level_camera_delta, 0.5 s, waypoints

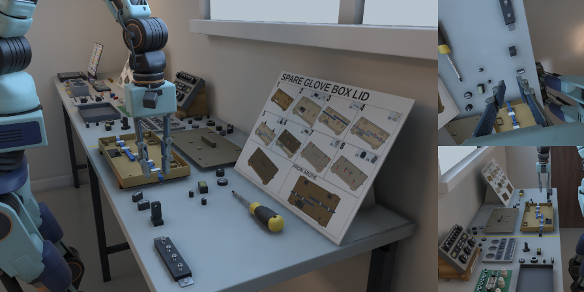R -145 322 794, 0 100 1, -91 1 -43, 32. Base. Camera 422, 0 33 94, 100 1 0

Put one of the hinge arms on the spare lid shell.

R513517424499501500500 B500500500
